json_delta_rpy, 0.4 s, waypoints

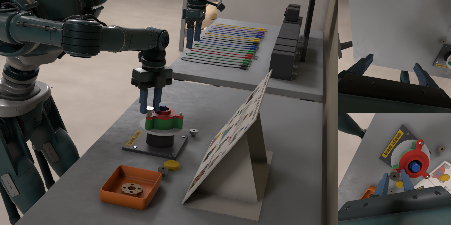R 423 -84 956, -1 0 -100, 61 79 -1, 33. L 440 352 1062, 0 0 -100, 0 -100 0, 110. Base. Camera 841 -1533 1540, -22 90 -37, 96 27 8

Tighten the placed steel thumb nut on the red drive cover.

{"right": {"position": {"x": -0.5, "y": 0.3, "z": 0.6}, "rotation": {"roll": 0.4, "pitch": -0.2, "yaw": 54.8}}, "left": {"position": {"x": 0.2, "y": 0.0, "z": 0.0}}, "base": {"forward": -0.2, "left": 0.1, "turn_left": 0.0}}
